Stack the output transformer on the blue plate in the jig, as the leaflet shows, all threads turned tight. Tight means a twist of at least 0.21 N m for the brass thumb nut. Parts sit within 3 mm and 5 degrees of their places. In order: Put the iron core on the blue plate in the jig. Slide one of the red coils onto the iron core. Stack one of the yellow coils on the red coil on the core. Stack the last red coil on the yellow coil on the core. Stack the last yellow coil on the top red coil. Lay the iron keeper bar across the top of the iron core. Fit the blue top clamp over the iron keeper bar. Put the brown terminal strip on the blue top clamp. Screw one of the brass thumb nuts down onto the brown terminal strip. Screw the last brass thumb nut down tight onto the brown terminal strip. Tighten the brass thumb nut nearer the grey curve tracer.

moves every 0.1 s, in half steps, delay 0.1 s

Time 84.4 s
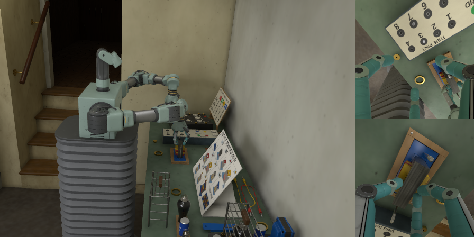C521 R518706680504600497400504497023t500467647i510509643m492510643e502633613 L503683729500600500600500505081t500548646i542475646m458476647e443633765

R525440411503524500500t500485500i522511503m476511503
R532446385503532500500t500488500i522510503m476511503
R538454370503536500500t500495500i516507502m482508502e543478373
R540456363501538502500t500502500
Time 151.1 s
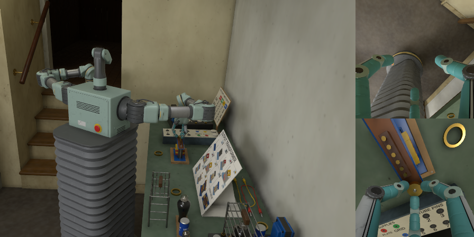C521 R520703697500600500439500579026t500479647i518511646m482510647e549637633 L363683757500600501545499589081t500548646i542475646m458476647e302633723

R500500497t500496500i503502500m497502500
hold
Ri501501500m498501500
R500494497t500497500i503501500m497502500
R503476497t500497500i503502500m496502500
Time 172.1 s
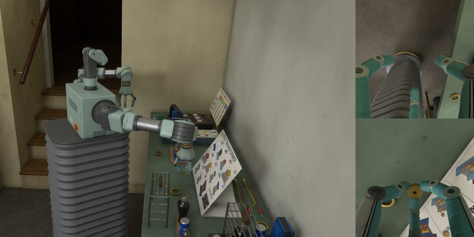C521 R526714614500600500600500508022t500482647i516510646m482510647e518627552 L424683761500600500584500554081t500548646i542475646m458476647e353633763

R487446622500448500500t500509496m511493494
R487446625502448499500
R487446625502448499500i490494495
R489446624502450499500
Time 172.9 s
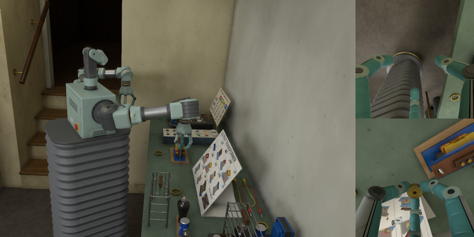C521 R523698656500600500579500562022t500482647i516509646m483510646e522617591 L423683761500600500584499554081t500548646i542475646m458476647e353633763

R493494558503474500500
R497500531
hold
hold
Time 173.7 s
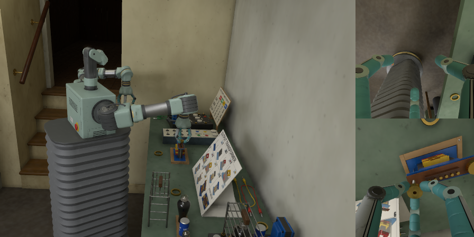C521 R522697666500600501569500572022t500482647i516510646m482510647e521617598 L423683761500600500584499554081t500548646i542475646m458476647e353633762

hold
R501498494
hold
hold
hold
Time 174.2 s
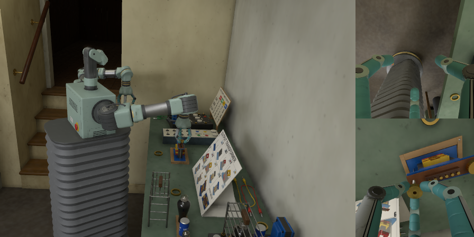C521 R522697666500600501569500572022t500482647i516510646m482510647e521617598 L423683761500600500584499554081t500548646i542475646m458476647e353633763

hold
R496506495499500498500
R496514495
R496522495
R497522497
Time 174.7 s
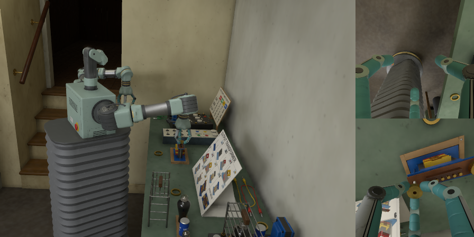C521 R521699666500600500569500572022t500482647i516510646m482510647e521618598 L423683761500600500584499554081t500548646i542475646m458476647e353633762

R499524496500500500500
R499522496m512492494
R499516496
hold
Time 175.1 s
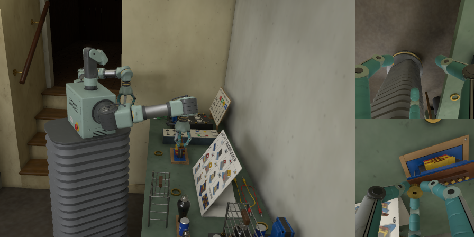C521 R521703666500600500569500572022t500482647i516510646m482510647e521620598 L423683761500600500584499554081t500548646i542475646m458476647e353633763

hold
hold
R499500498500550500500
R499500498500600500500
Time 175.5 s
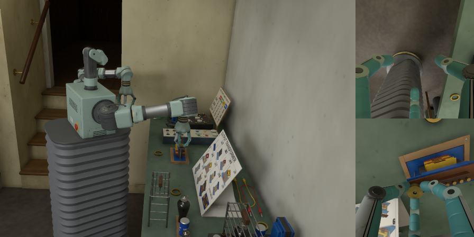C521 R521703666500600500572500570022t500482647i516510646m482510647e521621599 L423683761500600500584499554081t500548646i542475646m458476647e353633762

R500498500500642500500
R502498499500654500500
R502500499500658500500i487501495m510487493
R502498499500658500500
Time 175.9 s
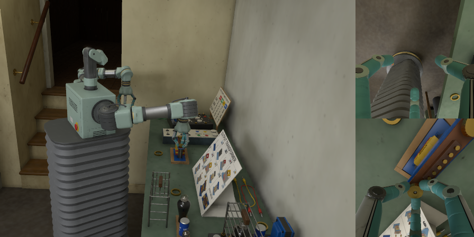C521 R522703666500600500600500495022t500482647i517508646m483511647e522624598 L423683761500600500584499554081t500548646i542475646m458476647e353633762

R500498497500658500500
R502498496500658500500
R502498496500658500500
R502498496500658500500
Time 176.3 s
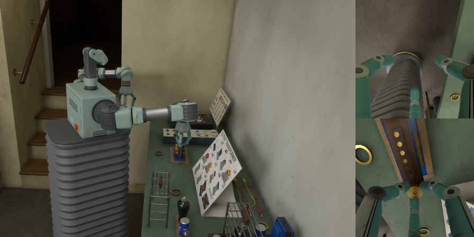C521 R522703666500600500558500419022t500482647i516509646m482510647e522627597 L423683761500600500584500554081t500548646i542475646m458476647e353633763

R501498494500658500500
R501498494500658500500
R499498496500656500500
R499498496500656500500
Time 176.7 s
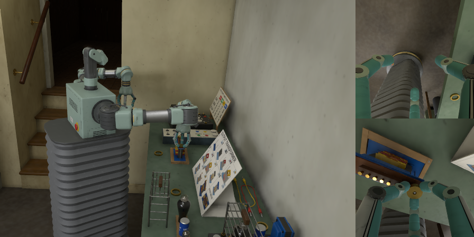C521 R522703666499600500472500404022t500482647i516509646m481510647e523631596 L423683761500600500584499554081t500548646i542475646m458476647e353633763

R498498494500656500500i490496495m513491493
R498498494499658498500
R498498494499658498500
R496498495499658498500
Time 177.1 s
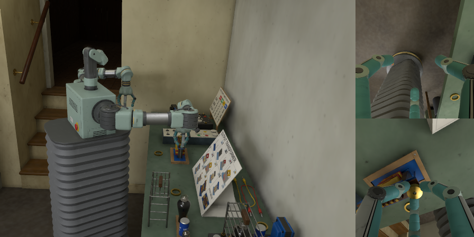C521 R522704665500600500408500461022t500482647i516509646m481510647e523636595 L423683761500600500584499554081t500548646i542475646m458476647e353633762

R496498495500658500500
R497498497502658499500
R497498497500658500500
R497498497500658500500
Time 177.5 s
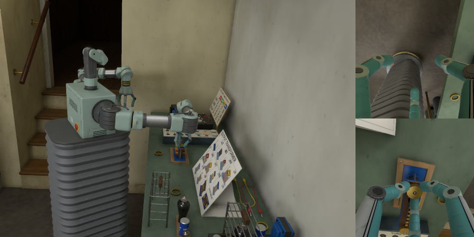C521 R522703665500600500412500547022t500482647i516508646m484513646e523641594 L423683761500600500584499554081t500548646i542475646m458476647e353633762

R497500497500658500500i490498496m509487494
R497500497500650500500t500507497i492498497m508491495
R499498498500608500500t500502499i498499499m504499498
R502494499500560500500t500499500i501499500m502503500
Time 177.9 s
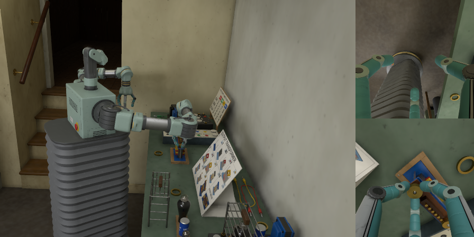C521 R522703665500600500476500597023t500482647i516509646m483512647e522647594 L423683761500600500584499554081t500548646i542475646m458476647e353633762

R502490499t500498500i502500500m500503500
R502484499500496500500t500497500i503501500m498502500
R500484500500450500500t500496500i502502500m497502500
R499490498500402500500m499501500
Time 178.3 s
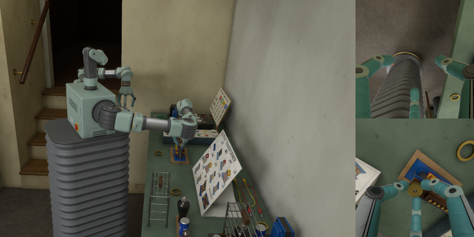C521 R522702666500600500479500598029t500478647i520510646m482515647e523646595 L423683761500600500584499554081t500548646i542475646m458476647e353633763

R497496497500364500500t500497500m499499500
R499498496500348500500t500499500i500501500m499498500
R499498496500344500500i500501500m499497500
R500496497500342500500m499498500
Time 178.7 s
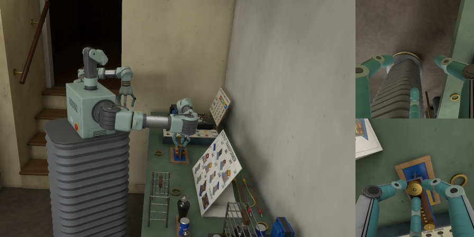C521 R522702666500600500415500553032t500476647i520511647m480513647e523640595 L423683761500600500584499554081t500548646i542475646m458476647e353633763

R500496497501342502500
R500496497501342502500
R499498496500344500500
R497498497500344500500
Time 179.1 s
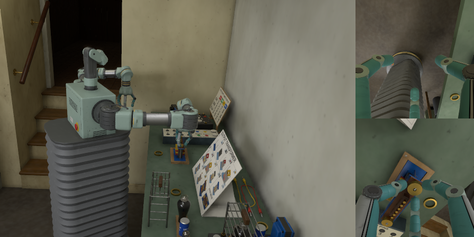C521 R522702666500600500406500467032t500476647i520511647m480512647e523634595 L423683761500600500584499554081t500548646i542475646m458476647e353633762

R497498497500344500500
R499498498500342500500
R500496497500342500500
R500498497500342500500
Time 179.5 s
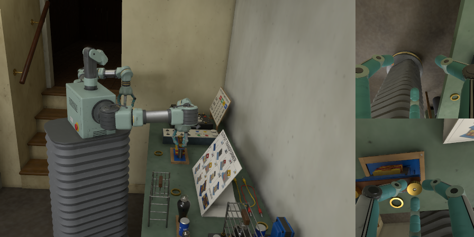C521 R522702666500600500457500410032t500476647i520511647m480512647e523630596 L423683761500600500584499554081t500548646i542475646m458476647e353633762

R499496496501342502500
R497498497501342502500
R499496498501342502500
R497498497500344500500
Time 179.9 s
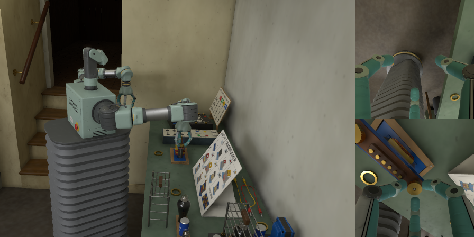C521 R522702666500600500554500416032t500476647i520511647m480512647e522625597 L423683761500600500584499554081t500548646i542475646m458476647e353633762

R500498497500344500500
R500498497500344500500
R499498496500342500500
R500496497501342502500
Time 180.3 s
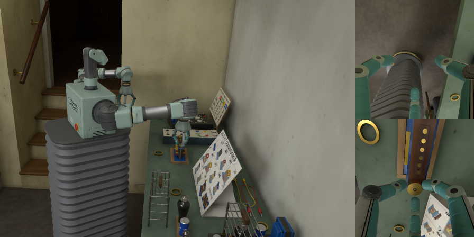C521 R522702666500600499599500488032t500476647i520511647m480512647e522622598 L423683761500600500584499554081t500548646i542475646m458476647e353633762

R497498497501342502500
R500498497500350500500t500506500i496498500m504497500
R499502498500392500500
R500506497500448500500t500506499i496498500m504497500
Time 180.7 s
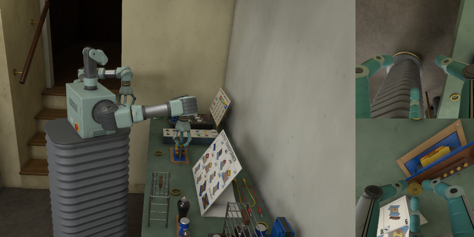C521 R522702666500600500580500561028t500479647i519511647m481511647e521620599 L423683761500600500584499554081t500548646i542475646m458476647e353633763

R499506496500530500500t500502499i495498500m505497500
R499504496500594500500t500503499i499499499m502499499
R499504496500638500500t500506498i495497497m506497497
R499504496500654500500t500509497i490495495m509494495
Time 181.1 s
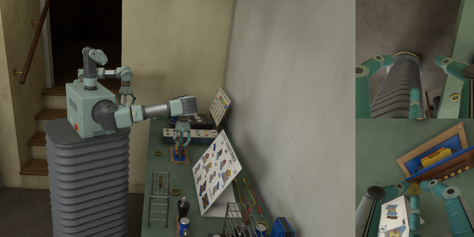C521 R522702666500600499592500539023t500481647i517509646m484511647e521620599 L423683761500600500584499554081t500548646i542475646m458476647e353633763

R500502497500660500500t500510496i488494494m511492494
R500502497500660500500m510492495
R500504497500660500500t500506497i493497497m505494497
R499504496500660500500t500506498i494498498
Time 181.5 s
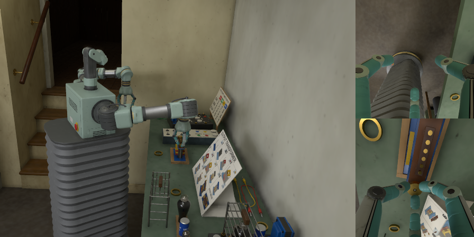C521 R522702666500600500588500453020t500482646i515508645m485510646e522623598 L423683761500600500584499554081t500548646i542475646m458476647e353633763

R499504496500660500500
R499504496500660500500e505538496
R499504496500660500500
R499504496500660500500
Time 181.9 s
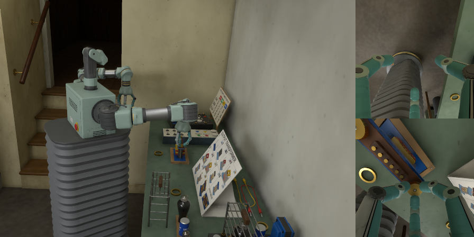C521 R522702666500600500519500402021t500482647i516509646m484510646e523628596 L423683761500600500584499554081t500548646i542475646m458476647e353633763

R499504496500660500500
R499504496500662500500
R499504496500662500500
R499504496498660501500
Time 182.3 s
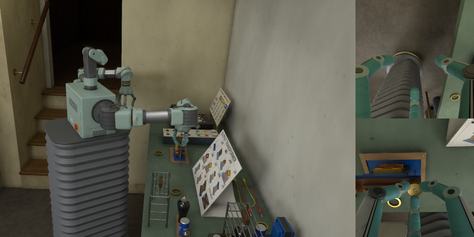C521 R522702666500600501435501424021t500482647i516509646m484510646e523632595 L423683761500600500584499554081t500548646i542475646m458476647e353633763

R499504496498660501500
R499504496500660500500
R499504496500660500500
R497504497500660500500
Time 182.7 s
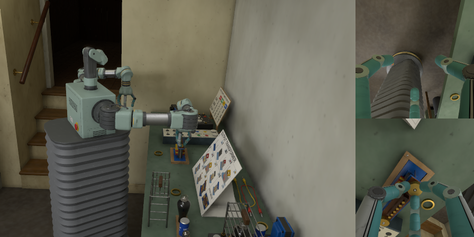C521 R522702666500600500400500503021t500482647i516509646m484510646e523637595 L423683761500600500584499554081t500548646i542475646m458476647e353633763

R497504497500660500500
R497504497500662500500
R499504496500662500500
R500504497500652500500
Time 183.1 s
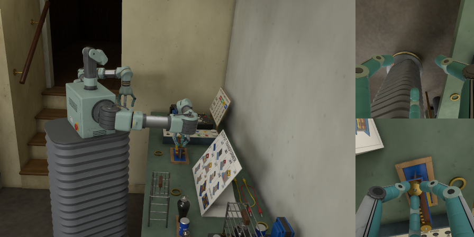C521 R522702666501600500432500573021t500482647i516509646m484509646e523641595 L423683761500600500584499554081t500548646i542475646m458476647e353633763

R500504497500610500500
R500504497500562500500
hold
hold
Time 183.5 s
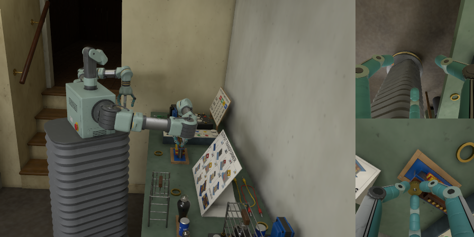C521 R522702666500600500484500599020t500482647i516509646m484509646e522646595 L423683761500600500584499554081t500548646i542475646m458476647e353633763

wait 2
R500502497t500503499i497499499m503498499
R500500497t500501500i499500500m501500500
R500498497t500498500i501501500m499501500
R499496496500494500500t500497500i502501500m497501500
R499496496500452500500t500496500i503502500m496502500
R499496496500404500500t500497500i503502500
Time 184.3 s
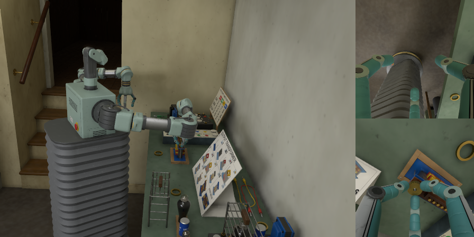C521 R522702666500600500483501598025t500479647i518510646m482510646e522646595 L423683761500600500584500554081t500548646i542475646m458476647e353633763

R499496496500364500500t500497500m499501500
R499496498501348502500m499500500
R499496498501344502500t500499499
R500496497501344502500m499500500
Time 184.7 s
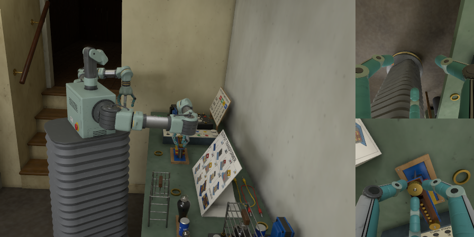C521 R522702666500600500429501570031t500476647i520511646m480512646e523641595 L423683761500600500584499554081t500548646i542475646m458476647e353633763

R500496497500344500500
R499498496500344500500
R497498497500342500500
R497498497500342500500
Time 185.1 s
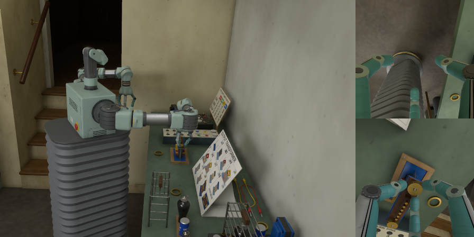C521 R522702666500600500403500478032t500476646i520512646m479512646e523634595 L423683761500600500584499554081t500548646i542475646m458476647e353633762

R499496498500342500500
R500498497501344502500
R500496497501344502500
R499498496501342502500
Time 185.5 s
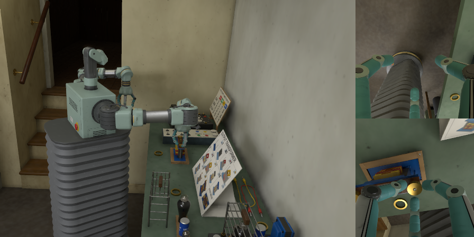C521 R522702666500600500457500410032t500476646i520512646m479512646e523629596 L423683761500600500584499554081t500548646i542475646m458476647e353633762

R497496497502342499500
R497498497500342500500
R499498498500342500500
R500498497500342500500
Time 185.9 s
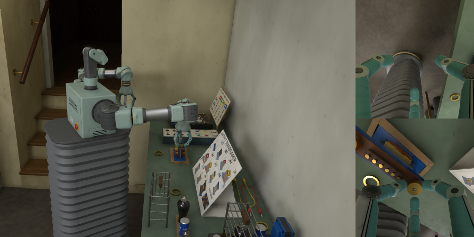C521 R522702666500600500533500406032t500476646i520512646m479512646e522626597 L423683761500600500584499554081t500548646i542475646m458476647e353633762

R500498497500344500500
R500498497501344502500
R499498496500344500500
R499496496500342500500
